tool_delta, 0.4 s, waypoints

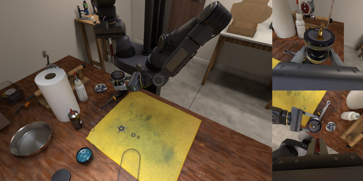R -112 347 629, 1 100 -1, -100 1 -10, 11. L -89 521 606, -91 34 25, 27 0 96, 69. Base. Camera 594, 0 69 73, 100 0 0

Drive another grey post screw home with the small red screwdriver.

R499501502500500500489 L501500500500500500490 B500500500
